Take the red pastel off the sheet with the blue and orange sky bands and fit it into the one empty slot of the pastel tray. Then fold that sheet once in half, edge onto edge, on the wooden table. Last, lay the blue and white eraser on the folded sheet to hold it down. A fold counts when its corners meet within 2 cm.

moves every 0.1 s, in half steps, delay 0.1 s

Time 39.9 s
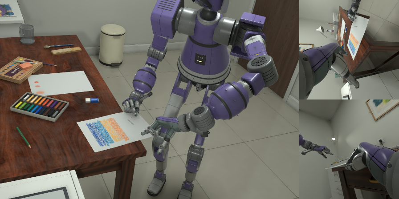C532 R514737585528519406435432466000t515539625i516553626m506544574r490540566e537699688 L527708502439571464550500414072t515512623i516394624m506456574r490460566e621636531

Rt505534482i507468482
Rt505537480i507465479m500500497r500500497
Rm500500497r500500497
Rm500500497
R500500500m500500497r500500497
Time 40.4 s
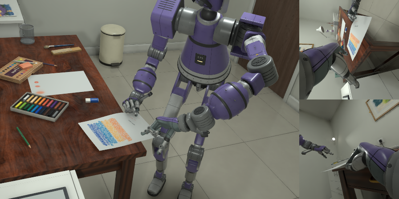C532 R514737585528519406435432466000t514541625i517552626m506544571r490540563e537699688 L527708502439571464550500414072t515512623i516394624m506456574r490460566e621636531

Rm500500497r500501497
Rm500500497
Rm500500497r500501497
Rm500500497
Rm500500497r500501498
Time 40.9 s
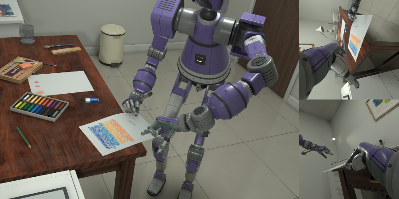C532 R514737585528519406435432466000t514541624i517552626m506544566r490541558e537699688 L527708502439571464550500414072t515512623i516394624m506456574r490460566e621636531

hold
Rm500501498r500501499
Rr500501499
hold
hold
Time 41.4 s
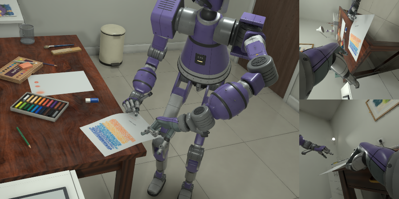C532 R514737585528519406435432466000t514541624i517552626m506545563r490543556e537699688 L527708502439571464550500414072t515512623i516394624m506456574r490460566e621636531

hold
Ri507465479
hold
Rt509532483
hold
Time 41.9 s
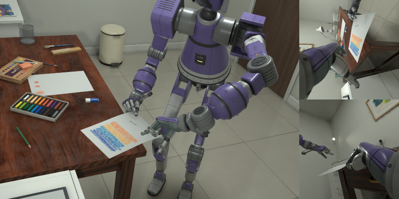C532 R514737585528519406435431466000t510545623i517551625m506545562r490543556e537699688 L527708502439571464550500414072t515512623i516394624m506456574r490460566e621636531

hold
hold
hold
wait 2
R500500503500506500500
R500498506500514500500e519498506
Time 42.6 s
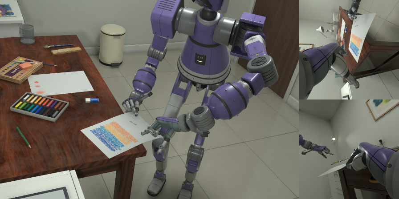C532 R514737585528519406435431467000t510545623i517551625m506545562r490543556e537699688 L527708502439571464550500414072t515512623i516394624m506456574r490460566e621636531

R502498507500518500500
R502498507500516500500
R500498506500516500500e526496502
R500498506500516500500
R502498507500518500500e523496502
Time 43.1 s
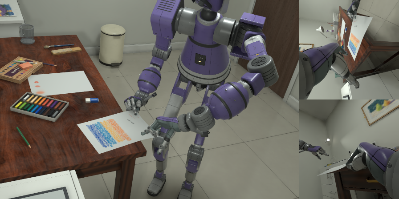C532 R514737586515519403431431476000t510545623i517551625m506545562r490543556e543699689 L527708502439571464551500414072t515512623i516394624m506456574r490460566e621636531

R502500507500516500500
R502500504500510500500
hold
hold
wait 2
R497490497507500487500e491488519
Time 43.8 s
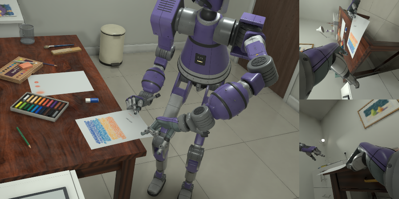C532 R514736588506519402430431482000t510545623i517551625m506545562r490543556e547698689 L527708502439571464550500414072t515512623i516394624m506456574r490460566e621636531

R493480496513500474500e487476535
R493474496517500467500e493470540
R493476496517500467500
R491476495517500467500
R490474496517500467500
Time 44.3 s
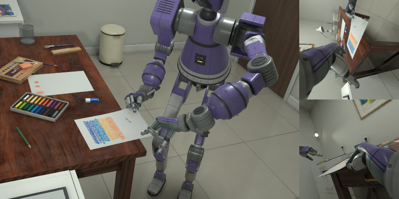C532 R513733587510526404419446477000t510545623i517551625m506545562r490543556e546693696 L527708502439571464550500414072t515512623i516394624m506456574r490460566e621636531

R490474496518502468500
R488474495520502467500
R490476493517500467500
R490476493517500467500
R487474493517500467500
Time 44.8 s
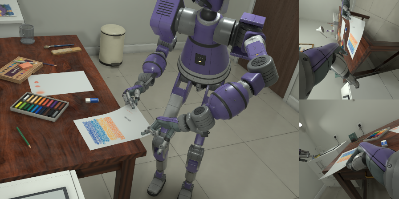C532 R510727586519537409407476471000t510545623i517551625m506545562r490543556e549689700 L527708502439571464550500414072t515512623i516394624m506456574r490460566e621636531

R487474493517500467500
R486474492517500467500e498512487
R483474492518500468500e482516487
R483476492518500468500e461518489
R481476491518500465500i506471482e442518490
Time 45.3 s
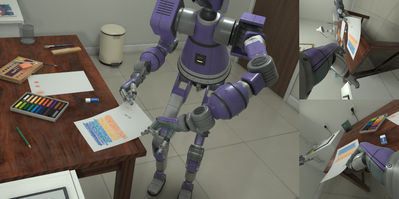C532 R507720584533543416405512470000t507548622i518546624m506545562r490543556e550690698 L527708502439571464551500414072t515512623i516394624m506456574r490460566e621636531

R480474490518500465500t513524487i505478486e420516489
R480474490518500468500e407512488
R478474488518500468500e407512480
R477474487517500467500e410512471
R474476487517500467500e414510464
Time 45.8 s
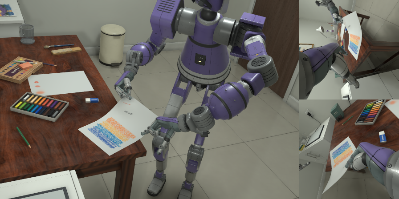C532 R503713582546544423414543474000t505553619i519540621m506546562r490543556e530694694 L527708502439571464550500414072t515512623i516394624m506456574r490460566e621636531

R474480487518500468500t513523489i504479486
R472480486517500467500i503486490
R471484484518500465500
R468486484518500465500
R467486483518500468500
